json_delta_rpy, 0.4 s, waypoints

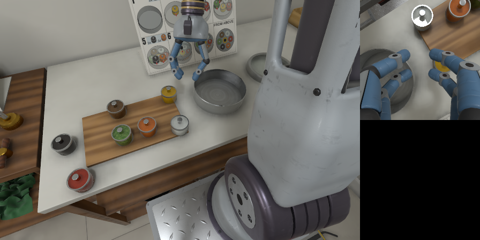R 671 -8 132, -38 21 -90, 50 87 -1, 28, tips 18 -22 147, 18 22 146, -18 22 146, -18 -22 146. Camera 303 163 472, 53 -21 -82, -37 -93 0

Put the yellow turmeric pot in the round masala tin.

{"arm": {"position": {"x": 15.9, "y": 56.1, "z": -24.0}, "rotation": {"roll": 0.1, "pitch": -0.3, "yaw": 0.2}, "thumb": {"thumb_x": 0.0, "thumb_y": 0.5, "thumb_z": -0.8}, "index": {"index_x": 0.0, "index_y": -0.4, "index_z": -0.1}, "middle": {"middle_x": 0.0, "middle_y": -0.2, "middle_z": 0.1}, "ring": {"ring_x": 0.0, "ring_y": 0.2, "ring_z": 0.1}}}
